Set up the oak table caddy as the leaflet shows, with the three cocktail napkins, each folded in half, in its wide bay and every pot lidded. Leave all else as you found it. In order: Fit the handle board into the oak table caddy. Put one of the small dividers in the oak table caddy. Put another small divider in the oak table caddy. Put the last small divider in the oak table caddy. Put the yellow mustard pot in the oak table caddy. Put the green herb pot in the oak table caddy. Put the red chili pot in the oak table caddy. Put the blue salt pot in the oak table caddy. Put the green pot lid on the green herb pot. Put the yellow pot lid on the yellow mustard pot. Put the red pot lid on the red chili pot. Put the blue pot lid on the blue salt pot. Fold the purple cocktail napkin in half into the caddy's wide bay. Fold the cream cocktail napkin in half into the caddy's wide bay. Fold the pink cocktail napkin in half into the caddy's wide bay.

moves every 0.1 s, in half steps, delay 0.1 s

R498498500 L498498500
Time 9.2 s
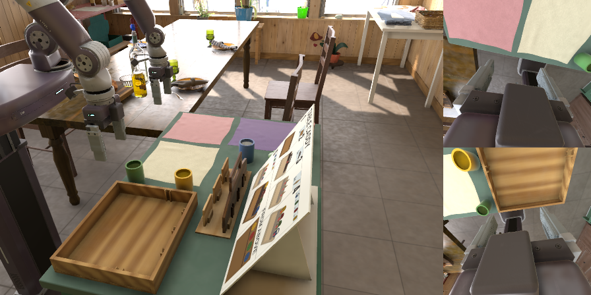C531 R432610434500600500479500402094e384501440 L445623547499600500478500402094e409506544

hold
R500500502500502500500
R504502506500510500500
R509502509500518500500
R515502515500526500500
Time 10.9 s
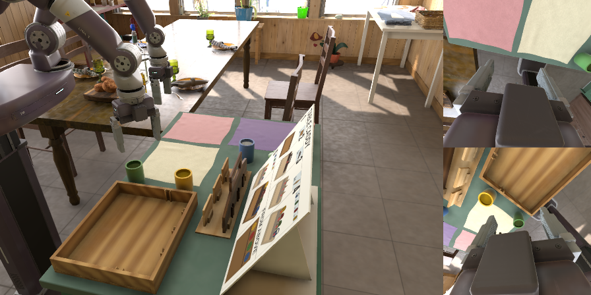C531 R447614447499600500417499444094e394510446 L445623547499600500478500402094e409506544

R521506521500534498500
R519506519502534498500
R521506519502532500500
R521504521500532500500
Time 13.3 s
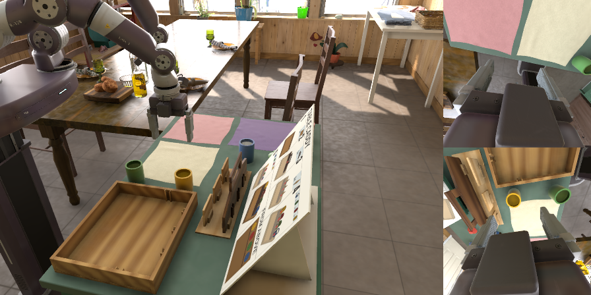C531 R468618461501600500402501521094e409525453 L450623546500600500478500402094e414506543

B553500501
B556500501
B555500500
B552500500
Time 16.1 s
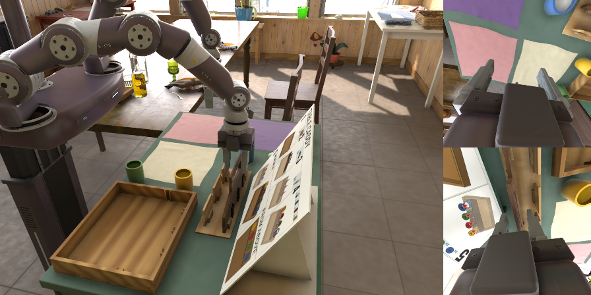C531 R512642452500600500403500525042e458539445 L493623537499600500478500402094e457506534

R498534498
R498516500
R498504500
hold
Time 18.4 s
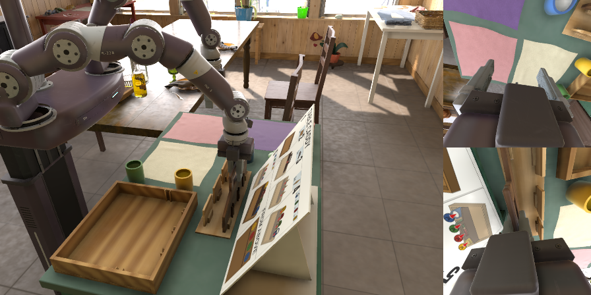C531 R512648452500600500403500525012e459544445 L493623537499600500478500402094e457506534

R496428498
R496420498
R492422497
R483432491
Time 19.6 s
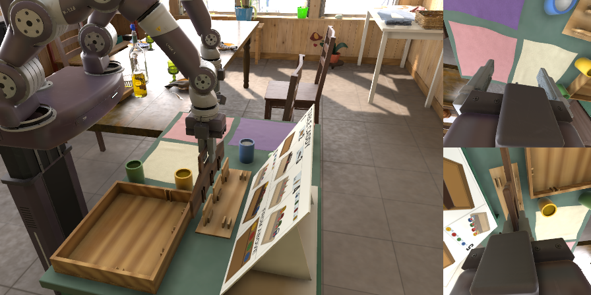C531 R491624439501600500403501525012e444514437 L493623537499600500478500402094e457506534

R427500457
R427500457
R425500457
R425500457
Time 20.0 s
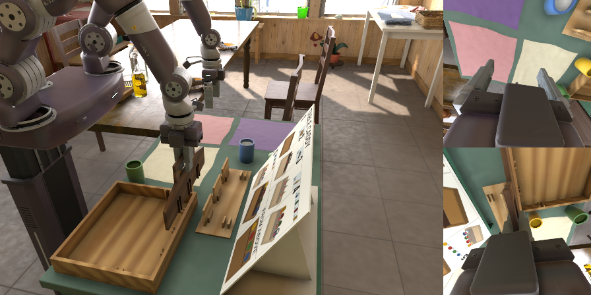C531 R476624430501600500403500524012e437508432 L493623537499600500478500402094e457506534

R427500457
R429502456
R435510460
R444522466
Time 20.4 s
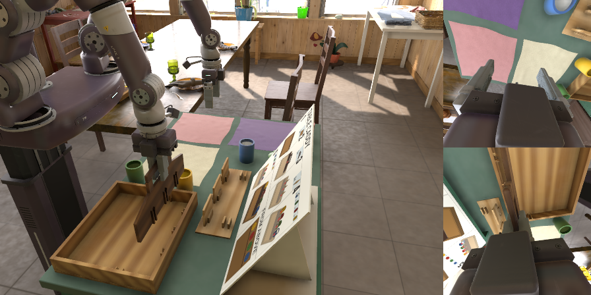C531 R461625421500600500403500524012e431504426 L493623537499600500478500402094e457506534

R458536475
R471544484
R483534491500498500500
R490518497
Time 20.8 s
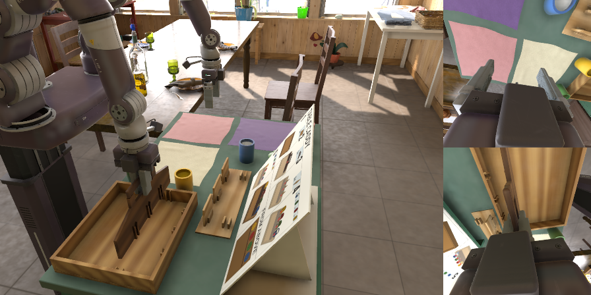C531 R452632415500600500403500524012e432507421 L493623537499600500478500402094e457506534

R496504498
hold
R498498500
hold
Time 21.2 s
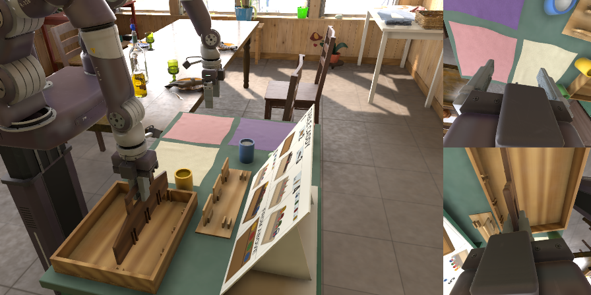C531 R451634415500600500403500524012e433509420 L493623537499600500478500402094e457506534

hold
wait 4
R498498502
hold
hold
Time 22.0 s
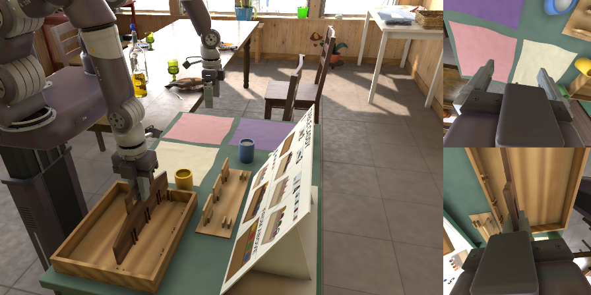C531 R451634415500600500403500524012e433509420 L493623537499600500478500402094e457506534

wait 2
R498500498
R498504498
R498508496
R498508498
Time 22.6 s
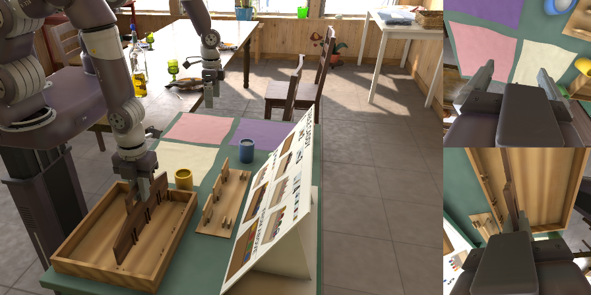C531 R451635415500600500403500524012e433510420 L493623537499600500478500402094e457506534

R498508498
R498510500
R496510500
R496510500
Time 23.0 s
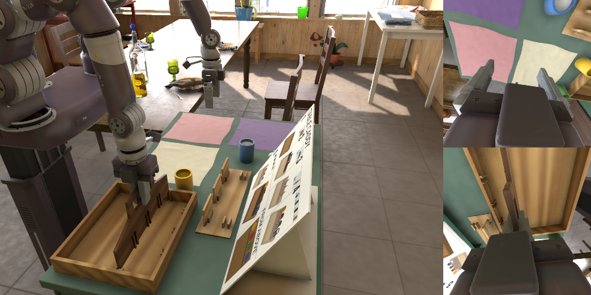C531 R451638415500600500403500524012e435512419 L493623537499600500478500402094e457506534

R498508500
R498508500
R498510500
R498510500
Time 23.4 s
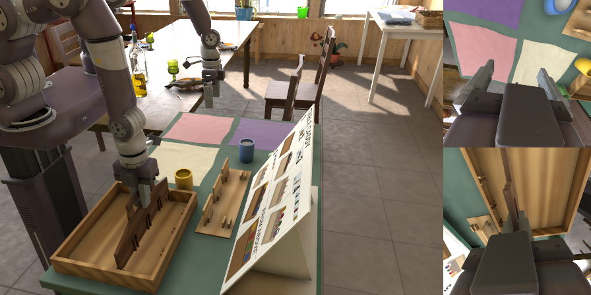C531 R451640415500600500403500524012e436514419 L493623537499600500478500402094e457506534

R498510500
R498508500
R498508500
R498510500
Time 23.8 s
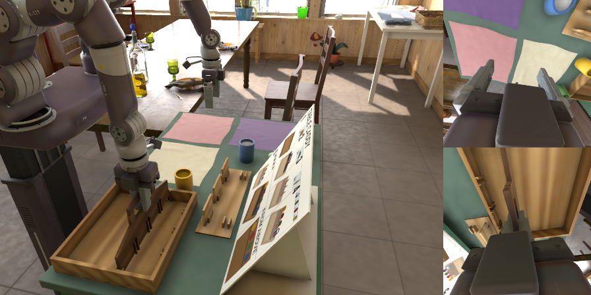C531 R451643415500600500403500524012e437516418 L493623537499600500478500402094e457506534

R498510500
R498508500
R498508500
R498510500
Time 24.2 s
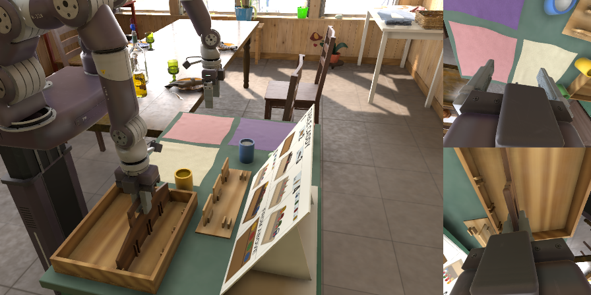C531 R451645415500600500403500524012e439518418 L493623537499600500478500402094e457506534

R498510500
R498510500e498514502 Le504500500
R498508500e496510502
R498506500e494510502 Le504500500
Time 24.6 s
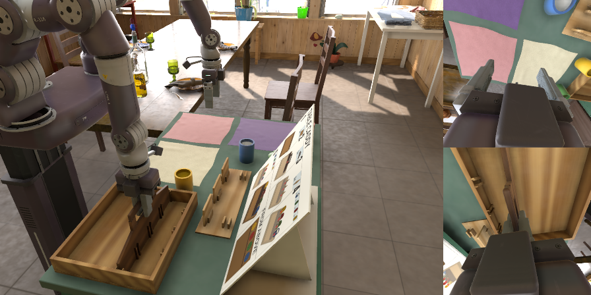C531 R451648415500600500403500524012e439521418 L493623537499600500478500402094e457506534

R498498500
hold
hold
hold
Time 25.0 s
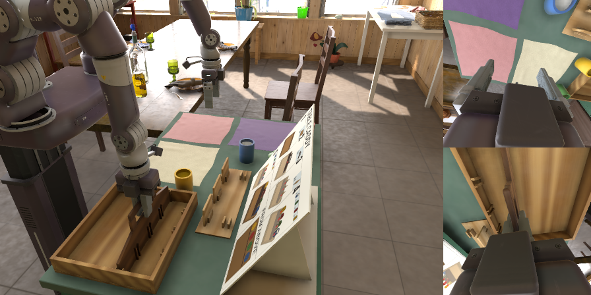C531 R451648415500600500403500524012e438521418 L493623537499600500478500402094e457506534

hold
hold
R498498500500500500524 L498498500
hold
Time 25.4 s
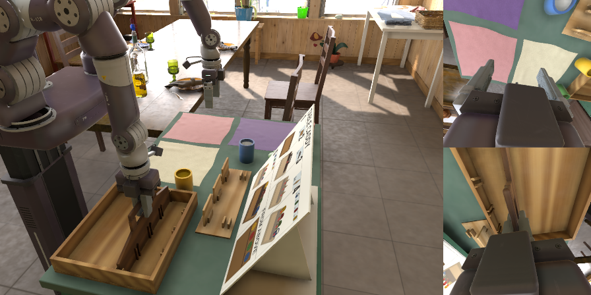C531 R451648415500600500403500524012e438521418 L493623537499600500478500402094e457506534

hold
hold
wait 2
R498494500
R498486500
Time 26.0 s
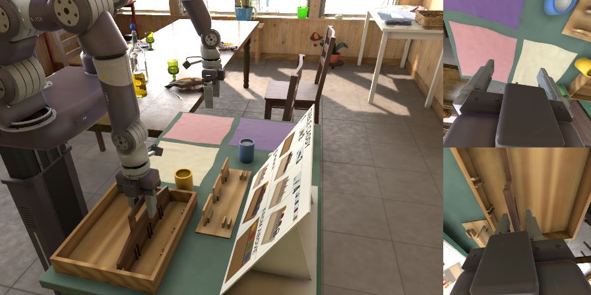C531 R451648415500600500403500524036e438521418 L493623537499600500478500402094e457506534

R498466500
R498444500
R498428500
R504422504
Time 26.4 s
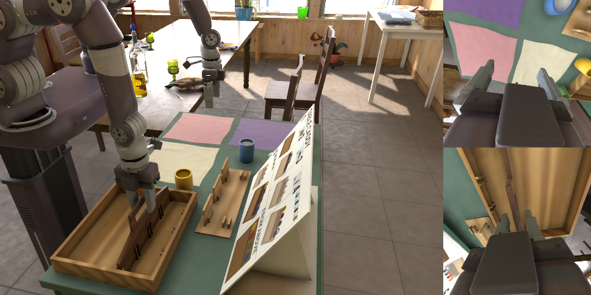C531 R451641415500600500403500524036e435515419 L493623537499600500478500402094e457506534

R519440511500502500500
R539464520
R560490528
R572506535
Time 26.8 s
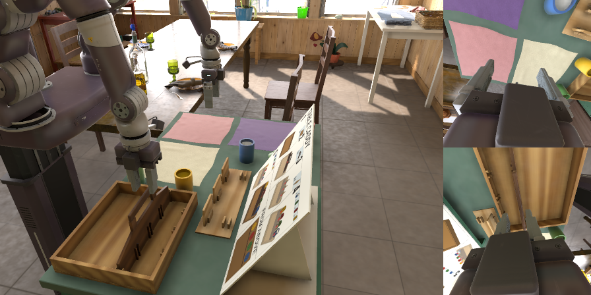C531 R455629417500600500403500525036e429506423 L492623537499600500478500402094e457506534

R577516539500502500500
R581518541
R579522539
R574526535
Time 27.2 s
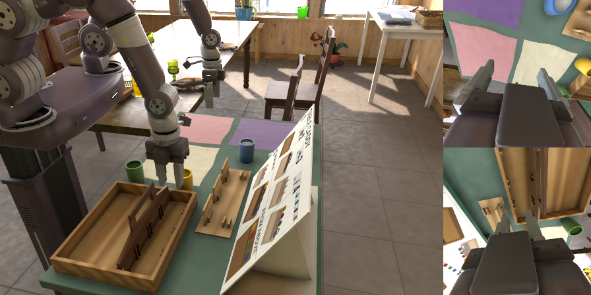C531 R471631425499600500403499525036e438512429 L493623537499600500478500402094e457506534

R568540528
R561554518
R547566509
R532576504
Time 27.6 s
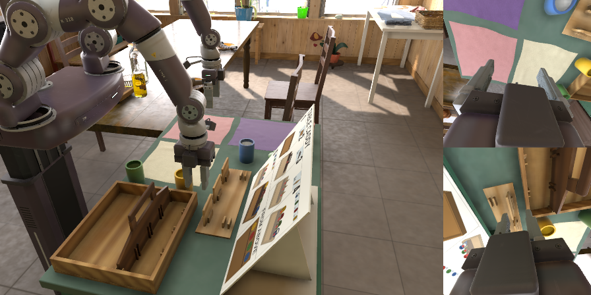C531 R486640431499600500403499526036e448524432 L493623537499600500478500402094e457506534

R516574501
R506564500
R500542498
R498522498
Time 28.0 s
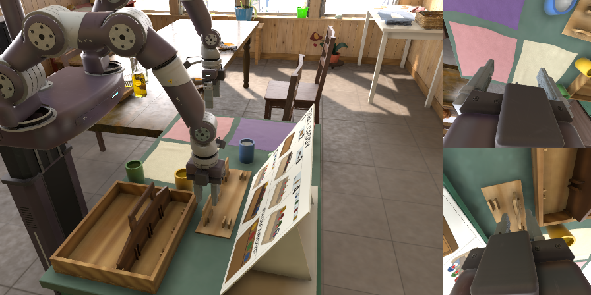C531 R491655432499600500403499526036e454537433 L493623537499600500478500402094e457506534

hold
hold
hold
R498500500500500500464
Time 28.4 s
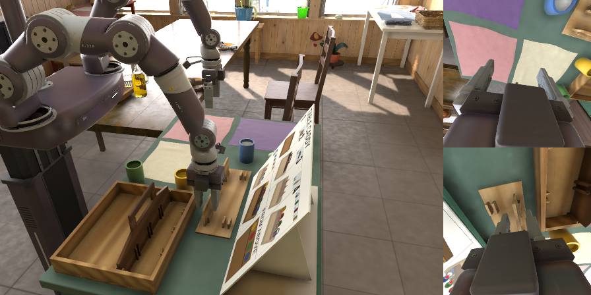C531 R491658432500600500403500525036e455540433 L493623537499600500478500402094e457506534

hold
hold
hold
hold
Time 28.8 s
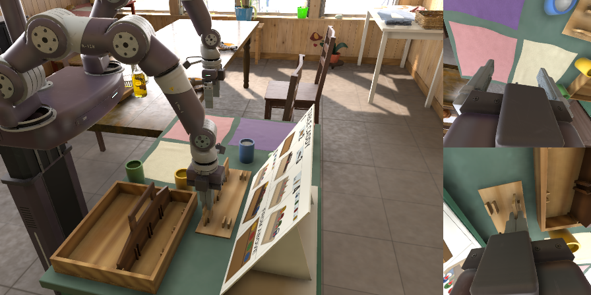C531 R491658432500600500403500525005e455540433 L493623537499600500478500402094e457506534

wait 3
R498492498
R498482498
R498460498
R496440498
R494432494500494500500
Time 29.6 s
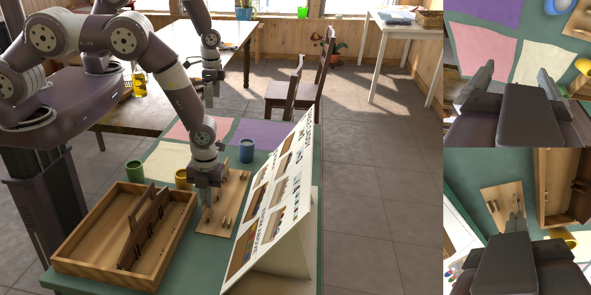C531 R491654431500600500403500525005e454537433 L493623537499600500478500402094e457506534

R489438491500488500500
R485458481500478502500
R480480473500470502500
R478492467500464500500
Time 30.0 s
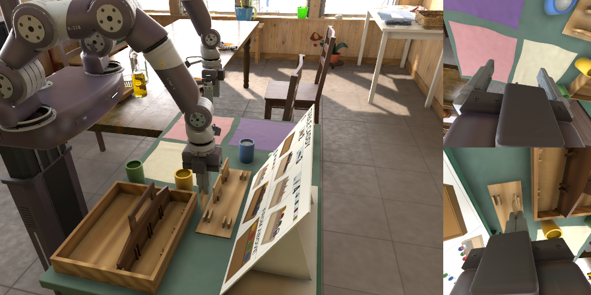C531 R489642429500600500401500517005e449527431 L493623537499600500478500402094e457506534

R476496465500462500500
R476498467500462500500
R476498467500464500500
R476496465498462500500
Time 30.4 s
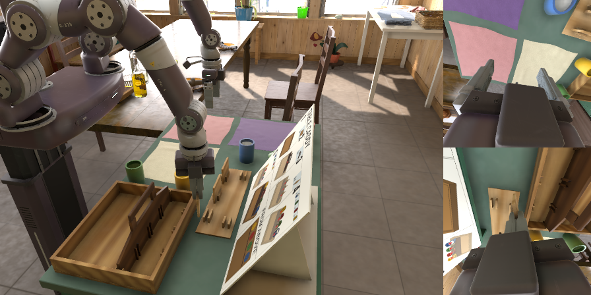C531 R485641423500600500401500490005e447524427 L493623537499600500478500402094e457506534

R476496467498462500500
R478496467500462500500
R476498467500462502500
R476498467500464502500
